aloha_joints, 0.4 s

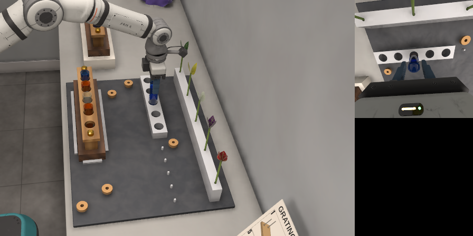R joints -14 56 63 0 61 14, 735 166 118, 0 0 -100, 0 -100 0, 41. Torso joints 562. Base. Camera 481 -999 1154, 21 68 -70, 98 -20 9
[-0.242, 0.972, 1.102, 0.000, 1.064, 0.239, 0.38, 0.562, 0.000, 0.000, 0.000]

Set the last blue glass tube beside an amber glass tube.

[-0.241, 0.971, 1.104, 0.000, 1.062, 0.238, 0.32, 0.562, 0.000, 0.000, 0.000]
